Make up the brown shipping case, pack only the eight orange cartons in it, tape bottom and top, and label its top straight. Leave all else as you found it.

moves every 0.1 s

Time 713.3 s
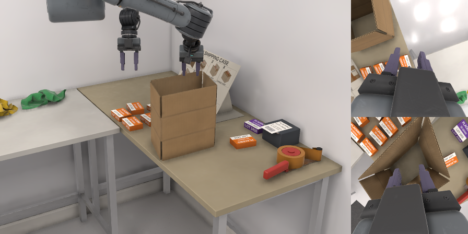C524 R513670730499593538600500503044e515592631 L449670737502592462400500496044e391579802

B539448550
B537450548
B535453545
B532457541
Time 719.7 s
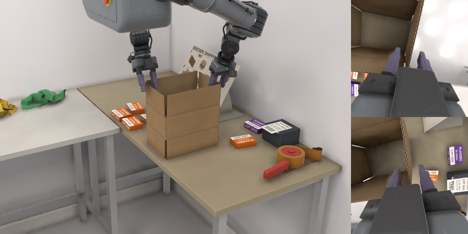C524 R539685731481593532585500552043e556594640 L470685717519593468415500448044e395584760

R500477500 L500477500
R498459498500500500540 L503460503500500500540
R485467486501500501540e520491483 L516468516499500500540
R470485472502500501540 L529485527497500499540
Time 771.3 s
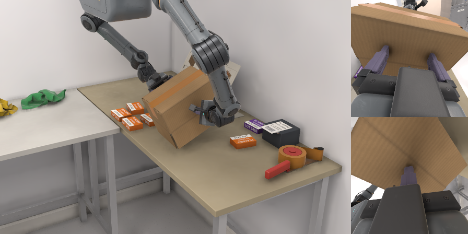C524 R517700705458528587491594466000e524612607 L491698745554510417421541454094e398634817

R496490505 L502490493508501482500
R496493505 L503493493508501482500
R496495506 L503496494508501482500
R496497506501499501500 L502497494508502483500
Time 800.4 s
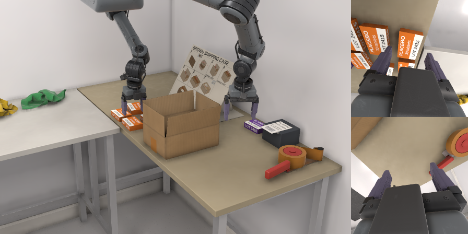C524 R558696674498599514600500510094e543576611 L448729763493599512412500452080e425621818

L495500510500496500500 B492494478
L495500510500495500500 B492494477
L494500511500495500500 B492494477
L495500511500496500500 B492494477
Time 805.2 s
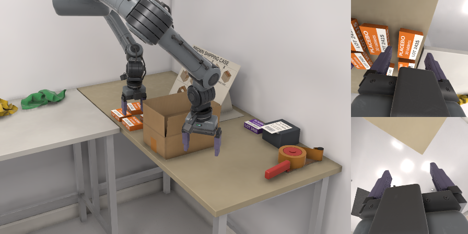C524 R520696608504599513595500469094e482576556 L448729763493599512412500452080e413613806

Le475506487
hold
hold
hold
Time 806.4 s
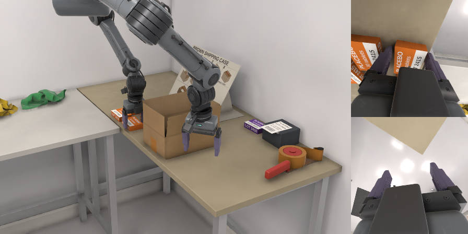C524 R520695608504599513595500469094e482576556 L448746762493599512412500452080e411622795

hold
hold
L500500500500500500497
L500500500500500500496
hold
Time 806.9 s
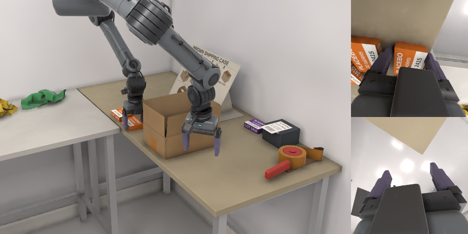C524 R520696608504599513595500469094e482576556 L448746762493599512412500452079e411622795

hold
L500500500500500500497
hold
L500500500500500500497
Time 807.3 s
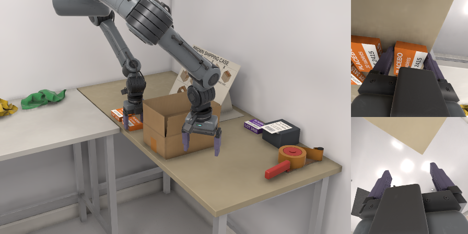C524 R520696608504599513595500469094e482576556 L448746762493599512412500452070e411622795

hold
L500500500500500500497
hold
L500500500500500500497
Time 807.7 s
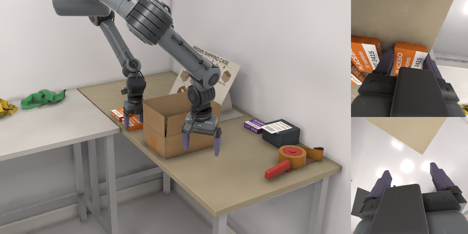C524 R520696608504599513595500469094e482576556 L448746762493599512412500452067e411622795

hold
L500496500
L500477500
L501457500
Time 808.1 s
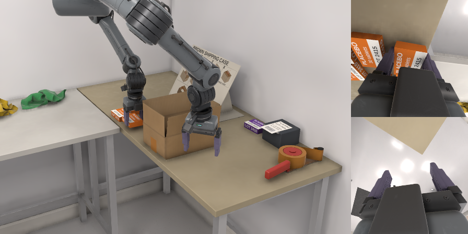C524 R520695608504599513595500469094e482576556 L448739762493599512412500452065e409620797

L505449498500501498497
L510450493499502496496
L516452488497504493508
L521453486496505490500
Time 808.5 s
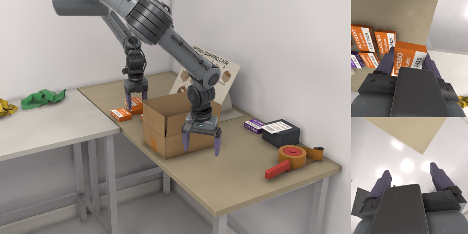C524 R520696608504599513595500469094e482576556 L454717759502600509410506456064e406610806

L524453485495506488500
L525454483495506488500
L526456482495506489500
L527460481495506489500
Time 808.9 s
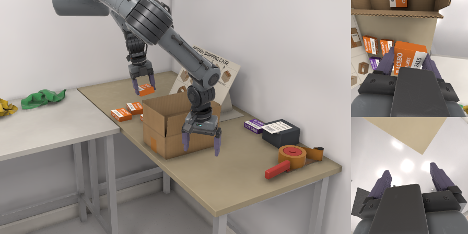C524 R520696608504599513595500469094e482576556 L465697751520598501409519463065e409600815

L532470478497504492500
L536481475499502496500
L540491471
L542498470
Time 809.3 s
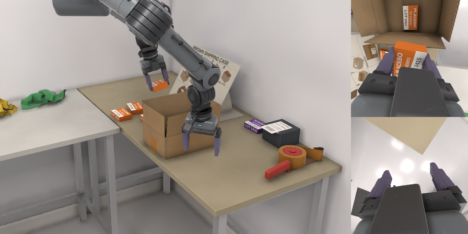C524 R520696608504599513595500469094e482576556 L481690740526597499409524466065e412611807

L543501469
L543501469500500500500
L542500470
L539500472
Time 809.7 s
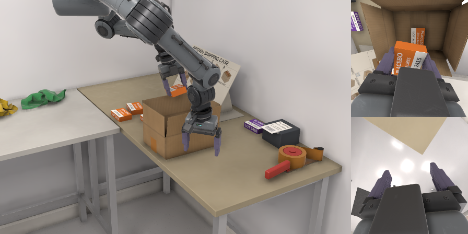C524 R520696608504599513595500469094e482576556 L501690726526597498409524466065e422633781

L524500482
L507499494
hold
hold
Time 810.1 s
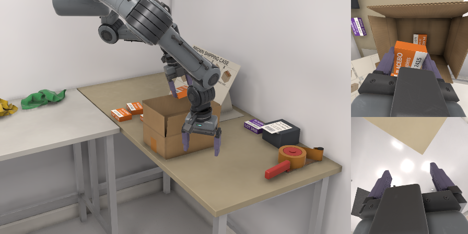C524 R520696608504599513595500469094e482576556 L505690724526597499409524466065e426636773

L498523501502496506500
L497546502504491512500
L497553501505490514500
L496552502505490514500
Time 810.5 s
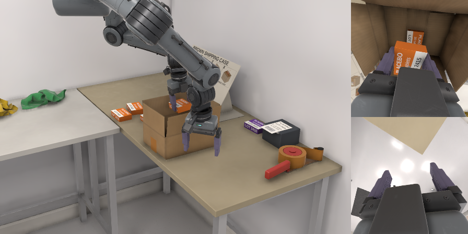C524 R520696608504599513595500469094e482576556 L503709724508599507411510456065e432638769

L496551502505491514500
L496549501505492512500
L497546500503495507500
L499542501501498502500
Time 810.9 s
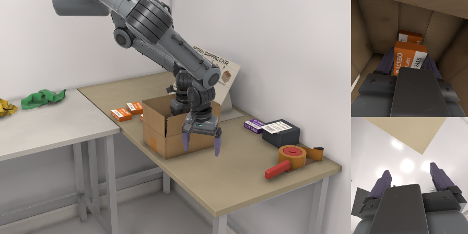C524 R520695608504599513595500469094e482576556 L502731724492599512415500447065e444638763

L500532502
L500521501499500500510
L500510500499500500509
L500503500
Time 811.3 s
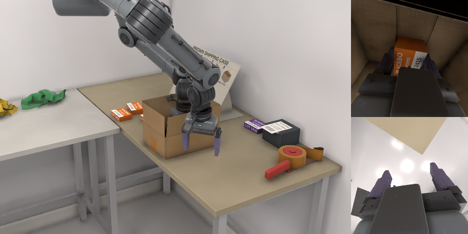C524 R520695608504599513595500469094e482576556 L502739725492599512415500447065e449637763

hold
hold
hold
L500496499
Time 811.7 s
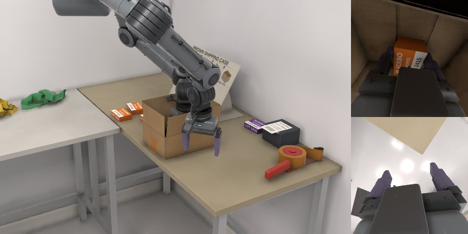C524 R520696608504599513595500469094e482576556 L502739725492599512415500447074e449637763

L500478499
L500458499
L499450500
L500451500500501499500
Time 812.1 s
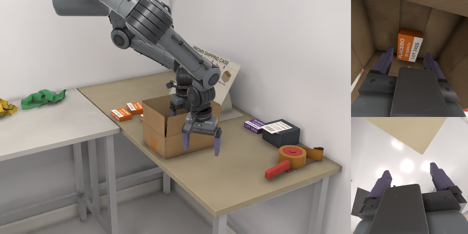C524 R520696608504599513595500469094e482576556 L502721724493599511415500447074e441639761

L502455501499504494500
L503460501497508489500
L503462500496510487500
L504462499495510487500
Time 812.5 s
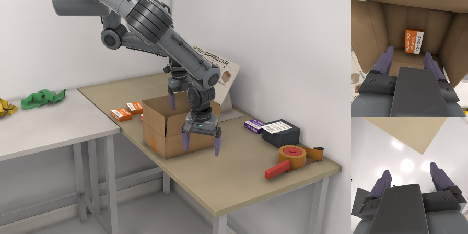C524 R520696608504599513595500469094e482576556 L504703724511599506410512457074e431639762

L504461498495510486500
L503463502495509487506
L504478522497506493500
L506493542499502498500e494488529
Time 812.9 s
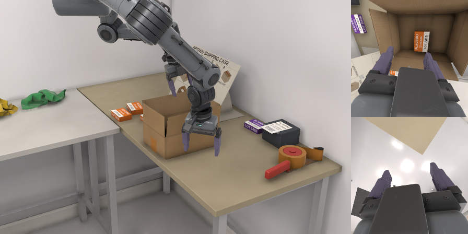C524 R520695608504599513595500469094e482576556 L505690730526597499409524466074e425636775

L506499552e496485534
L506500555e494483533
L506501553e493483530
L507500553e494482528
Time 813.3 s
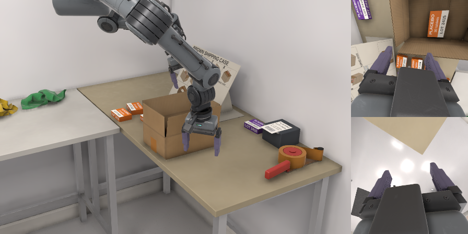C524 R520695608504599513595500469094e482576556 L508690751526597498409524466080e423628789

L506501553e494483525
L505504550
L505514544499500502500
L504525538498499504500
